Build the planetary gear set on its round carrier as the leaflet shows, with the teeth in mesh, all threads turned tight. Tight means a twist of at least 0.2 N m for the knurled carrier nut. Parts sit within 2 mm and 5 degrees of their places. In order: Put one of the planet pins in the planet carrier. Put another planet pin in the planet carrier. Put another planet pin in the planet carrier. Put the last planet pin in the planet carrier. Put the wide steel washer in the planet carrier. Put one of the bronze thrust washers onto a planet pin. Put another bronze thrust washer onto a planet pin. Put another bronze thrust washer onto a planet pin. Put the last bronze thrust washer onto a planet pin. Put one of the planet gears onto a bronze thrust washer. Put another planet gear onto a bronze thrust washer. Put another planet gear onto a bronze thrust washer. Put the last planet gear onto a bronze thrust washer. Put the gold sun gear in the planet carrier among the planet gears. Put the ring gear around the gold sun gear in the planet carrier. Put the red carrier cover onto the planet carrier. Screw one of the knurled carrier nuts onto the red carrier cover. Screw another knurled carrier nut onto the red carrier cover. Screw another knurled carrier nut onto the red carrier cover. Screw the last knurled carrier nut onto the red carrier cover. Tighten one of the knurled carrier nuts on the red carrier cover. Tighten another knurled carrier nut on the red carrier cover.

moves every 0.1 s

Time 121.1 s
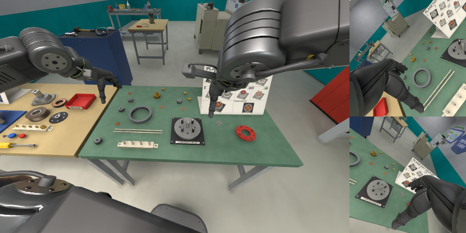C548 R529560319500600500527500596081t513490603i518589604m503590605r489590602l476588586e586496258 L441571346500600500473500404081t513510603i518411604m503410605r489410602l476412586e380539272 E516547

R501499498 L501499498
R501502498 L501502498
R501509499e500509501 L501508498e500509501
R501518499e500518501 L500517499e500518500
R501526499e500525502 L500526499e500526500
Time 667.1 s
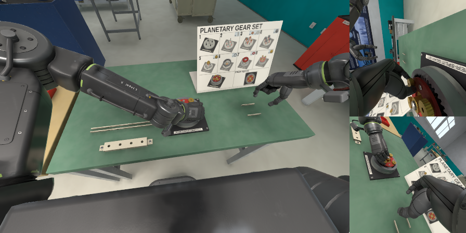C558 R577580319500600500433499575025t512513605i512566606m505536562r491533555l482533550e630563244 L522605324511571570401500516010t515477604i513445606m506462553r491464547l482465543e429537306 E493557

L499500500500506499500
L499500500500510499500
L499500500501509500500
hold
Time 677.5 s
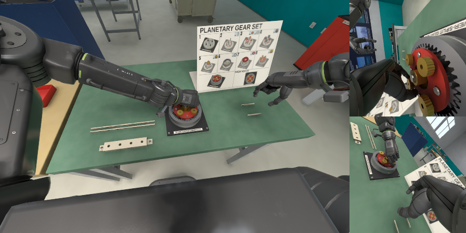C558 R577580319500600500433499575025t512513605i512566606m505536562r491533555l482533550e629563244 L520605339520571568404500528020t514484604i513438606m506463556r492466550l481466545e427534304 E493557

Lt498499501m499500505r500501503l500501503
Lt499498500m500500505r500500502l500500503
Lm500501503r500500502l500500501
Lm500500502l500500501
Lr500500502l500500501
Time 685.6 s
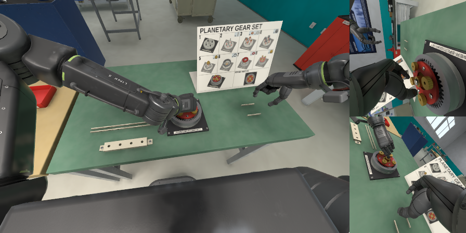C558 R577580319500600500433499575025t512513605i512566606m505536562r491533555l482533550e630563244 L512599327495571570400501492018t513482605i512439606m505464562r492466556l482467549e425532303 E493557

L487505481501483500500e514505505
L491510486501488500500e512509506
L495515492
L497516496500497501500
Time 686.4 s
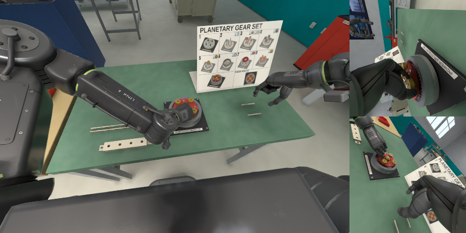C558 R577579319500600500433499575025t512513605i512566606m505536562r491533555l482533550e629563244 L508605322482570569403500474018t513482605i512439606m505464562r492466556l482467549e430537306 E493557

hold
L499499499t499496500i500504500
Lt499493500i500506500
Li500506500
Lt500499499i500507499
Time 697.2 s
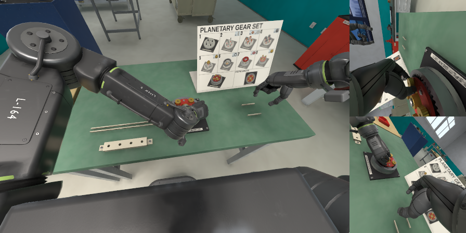C558 R577579319500600500433500575025t512513605i512566606m505536562r491533555l482533550e630563244 L522605324486571569402500480009t515476604i512445605m506464554r492466550l482467545e441538308 E493557

hold
Lt500471488i507532484m500499499r500499498l500499499
hold
L499500498500504499500
L499500498500508499500
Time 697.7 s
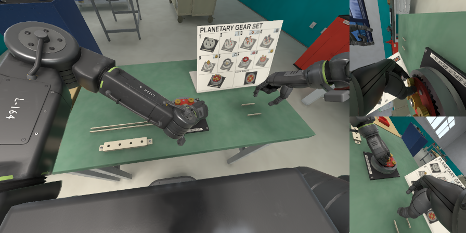C558 R577579319500600500433499575025t512513605i512566606m505536562r491533555l482533550e629563244 L522605324487571570402500482010t515477604i512445606m506463553r492465548l482465544e441538308 E493557

L499500498500509499500t499471487r499499499l500499499
hold
hold
hold
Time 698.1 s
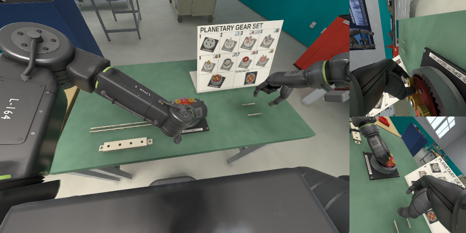C558 R577579319500600500433500575025t512513605i512566606m505536562r491533555l482533550e630563244 L522605324492571570401500488009t513476604i512446605m506463553r491464547l482464543e438538307 E493557

L500499496500501500500
L499499498500500500500
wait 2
L500499498
hold
Lt500484495i503519493
Lt500498500i500502500
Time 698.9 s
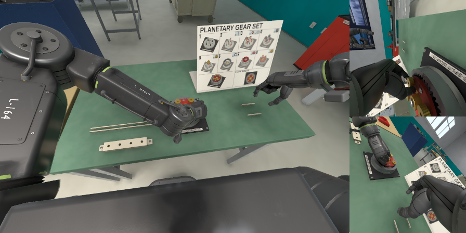C558 R577579319500600500433500575025t512513605i512566606m505536562r491533555l482533550e630563244 L522605325492571570401500488010t513476604i512446605m506463553r491464547l482464543e437538307 E493557

Lt500501500i500499500
Lt500501500i500498500
Lt500501499i500498499
Lt500501500i500498500
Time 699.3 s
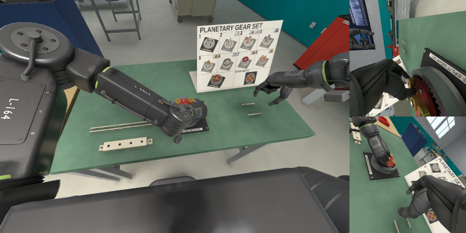C558 R577579319500600500433499575025t512513605i512566606m505536562r491533555l482533550e629563244 L522605324492571570401500489014t513479604i512443605m506463553r491464547l482464543e437538308 E493557

Lt500504500i500495500m500501503r500501502l500501501
Li500497500m500501506r500502505l500502504
Lt500502500m499501507r500500504l501503504
Lr500500503l501501504
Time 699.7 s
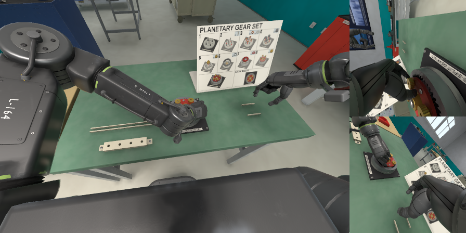C558 R577579319500600500433499575025t512513605i512566606m505536562r491533555l482533550e629563244 L522605325492571570401500489018t513482604i512439605m505464559r491466551l482467546e437538308 E493557

Lm500500504r500500502
Lm500500502l500500503
Lr500500502l500500501
Lm500499501l500500501
Lr500500502l500500501
hold
L500499498500497500500
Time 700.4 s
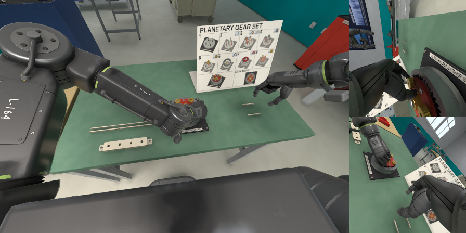C558 R577579319500600500433499575025t512513605i512566606m505536562r491533555l482533550e629563244 L522605325492571570401500488019t513482604i512439605m505463562r491466554l482467550e437538308 E493557

L501499497500490500500r500500501
L502499497500483500500
L502499498500479500500
L501500499500481500500
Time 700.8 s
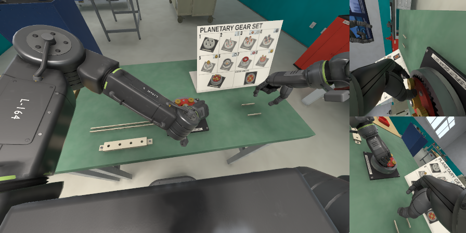C558 R577579319500600500433500575025t512513605i512566606m505536562r491533555l482533550e629563244 L522605324481571568404500472019t513482604i512439605m505463562r491466555l482467550e443540309 E493557

L500500499500488500500
hold
L499499498
hold
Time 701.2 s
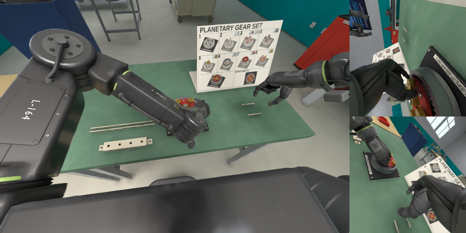C558 R577579319500600500433500575025t512513605i512566606m505536562r491533555l482533550e629563244 L522605324474571565407500462019t513482604i512439605m505463562r491466555l482467550e447541309 E493557

hold
hold
L500499500501500500500
hold
L500499500
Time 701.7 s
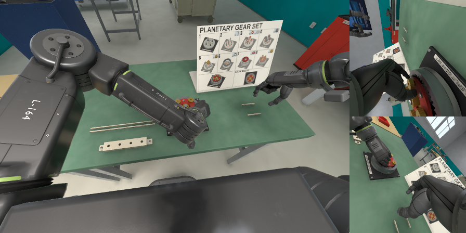C558 R577579319500600500433499575025t512513605i512566606m505536562r491533555l482533550e629563244 L522605324474571565407500462019t513482604i512439605m505463562r491466555l482467550e447541309 E493557

hold
Lt500496500i500505500
hold
Li500506500
Lt500501500i501506500
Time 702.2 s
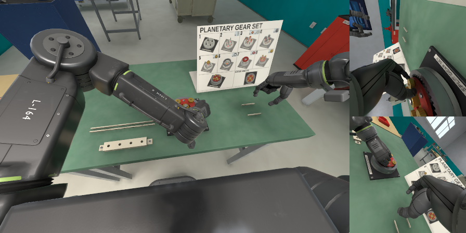C558 R577579319500600500433499575025t512513605i512566606m505536562r491533555l482533550e629563244 L523605324474571566407500462014t513480604i512444605m505463562r491466555l482467550e447541309 E493557

Li501506500
Lt500495499i501506498
Lt501482495i502517493m500500498r500500498l501500499
Lt503471490i505527487m500500497l501500498
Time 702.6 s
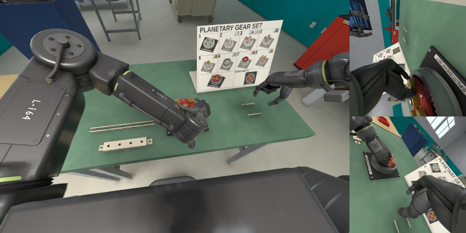C558 R577579319500600500433499575025t512513605i512566606m505536562r491533555l482533550e629563244 L523605324473571566407500462012t513479604i513447605m506463562r491466554l482467549e447541309 E493557

L499499498500502501500t503469488i506529485r500500498
L498499498500507501500i506529485m500500497r500500498l501500498e493494499
L498499498500512500500m500500497r500500498l501500498
L498499498500515500500r500500498
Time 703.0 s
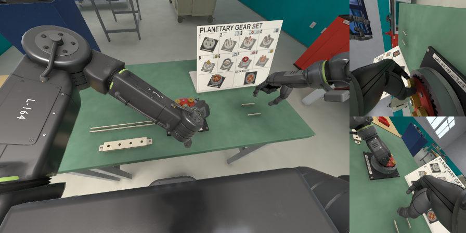C558 R577579319500600500433499575025t512513605i512566606m505536562r491533555l482533550e629563244 L522605324479570568404500471011t514478604i513447605m506463558r492466552l483467547e445540309 E493557

L498499498500513500500m500500497r500500498l500500498
L498500498500509500500
L499500498t500471488i506530485m500500498r500500498l500500498
Lm500500498r500500498
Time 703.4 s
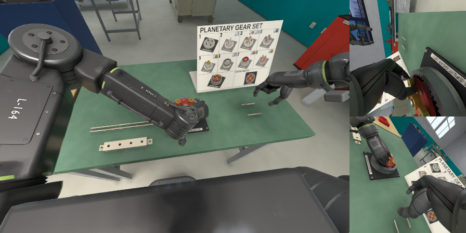C558 R577579319500600500433499575025t512513605i512566606m505536562r491533555l482533550e629563244 L522605324485571569402499480010t515477604i513446605m506463555r492466550l482467545e441539308 E493557

hold
hold
L499500498500505499500i506531484m500499498r500499499l500499499
L499500498500509499500
L499500498500509499500
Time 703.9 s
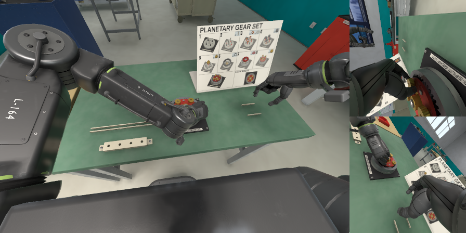C558 R577579319500600500433499575025t512513605i512566606m505536562r491533555l482533550e629563244 L523605324490571570401500486011t515477604i513446605m506462552r492466548l482466544e439539308 E493557

hold
Lt500472488r500499499l500499499
hold
hold
L499500499
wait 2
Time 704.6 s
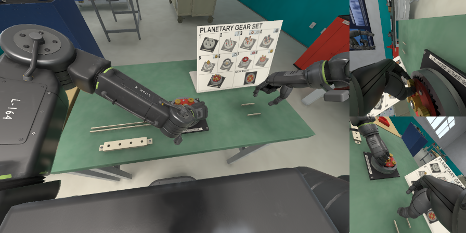C558 R577579319500600500433499575025t512513605i512566606m505536562r491533555l482533550e629563244 L522605323492571570401500489010t514477604i513447605m506462552r492465547l482465543e438539308 E493557

hold
L499499499
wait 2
Lt500472488r499499499
Lt499473489i505529485
Lt499486496i502515495r500499500
Lt501500500i499500500r501501501
Lt500501500i500499500
Lt500501500i500499500
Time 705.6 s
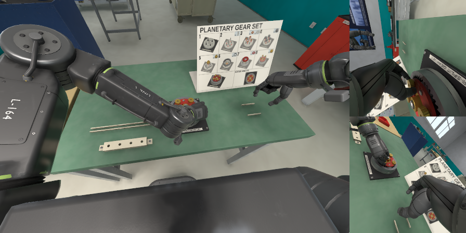C558 R577579319500600500433499575025t512513605i512566606m505536562r491533555l482533550e629563244 L522605323492571570401500489013t514479604i512445606m506462552r492465548l482465543e438539308 E493557

Lt500502500i501499500
Lt500503500i501498500
Lt499504500i500495500m500501504r499500502l500501501
Lt499502500m500501505r499501503l500502504
Li499497500l500501503
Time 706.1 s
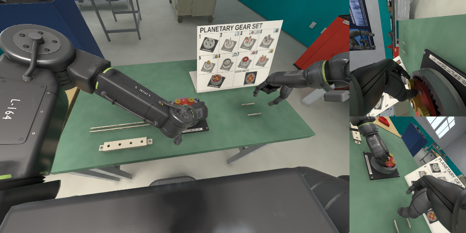C558 R577579319500600500433499575025t512513605i512566606m505536562r491533555l482533550e629563244 L522605323492571570401500489019t513483604i513440606m506463555r492465549l482466544e438539308 E493557

Lm500500505r500501505l500500504
Lm499500505l501500504
Lr500500504
Ll501501502
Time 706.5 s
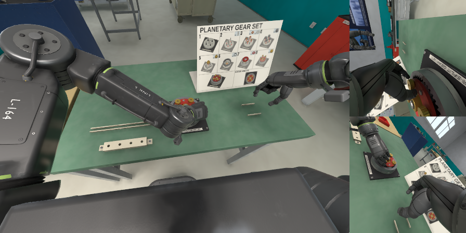C558 R577579319500600500433499575025t512513605i512566606m505536562r491533555l482533550e629563244 L522605323492571570401500489019t513483604i513439606m505463561r492466555l482467549e438539308 E493557

Lm500500501
Ll500500501
Lm500500501
L500500500500495500500
L500500501500488500500
L501500502500482500500
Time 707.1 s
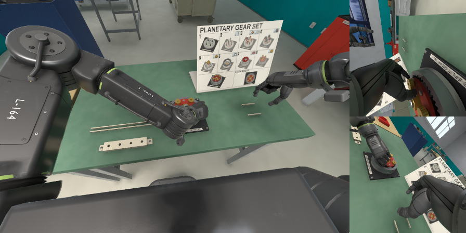C558 R577579319500600500433500575025t512513605i512566606m505536562r491533555l482533550e630563244 L522605324486571569402500480019t513483604i513439606m505463562r491466555l482467550e439540308 E493557

L502499501501479500500
L502499500501483500500
L501499499501490500500
hold
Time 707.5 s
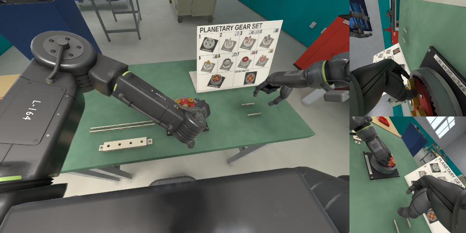C558 R577579319500600500433499575025t512513605i512566606m505536562r491533555l482533550e629563244 L523605324474571566407500463019t513483604i513439606m505463562r491466555l482467550e446542309 E493557

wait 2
L499499499500500500500
hold
Lt499498501i500504500
Lt499496501i500506500
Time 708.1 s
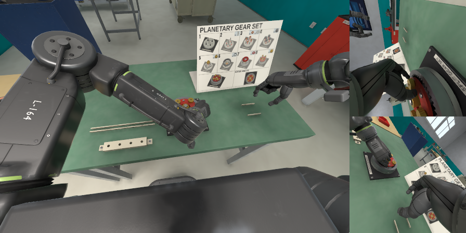C558 R577579319500600500433499575025t512513605i512566606m505536562r491533555l482533550e629563244 L523605324474570566407500463018t513482604i513440606m505463562r491466555l482467550e447542309 E493557

Lt500496500i500507499
Lt500494500i500507500
Lt500499500i500506500
Lt501492498i501507498
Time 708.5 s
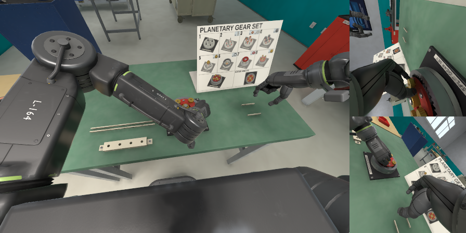C558 R577579319500600500433499575025t512513605i512566606m505536562r491533555l482533550e629563244 L523605324474570566407500463013t512480605i512446606m505463562r491466555l482467550e447542309 E493557

Lt502480494i503518493m500500498r500500498l500500498
Lt503469487i505528486m500500497
Lt504468486i506529485r500500497l501500498
L498499498500505501500t503467486i506530485m500500497l501500498
L498499498499510501500m500500497r500500498e491494498
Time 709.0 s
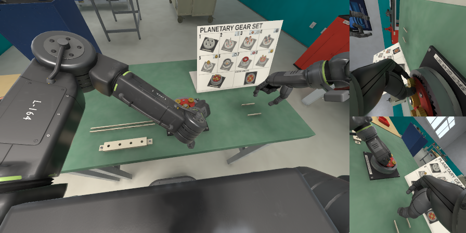C558 R577579319500600500433499575025t512513605i512566606m505536562r491533555l482533550e629563244 L522605324474570566407500464010t513478604i513446605m505463559r492466553l482467548e447542309 E493557

L498499498500513500500t503468486r500500498l500500498
L498499498500515500500i506531484m500500497r500500498l500500498
L498500498500515500500
L498500498500515500500m500500498r500500498l500499498
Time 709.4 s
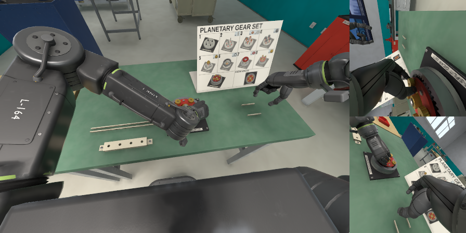C558 R577579319500600500433499575025t512513605i512566606m505536562r491533555l482533550e630563244 L522605324485570569402499480010t515477604i513446606m505463556r492466550l482467546e441540308 E493557

L498500498500515499500t500469487m500500498r500499498
L498500498500515499500
L499500497499511500500
L499499496m500499499r500499499l500499499
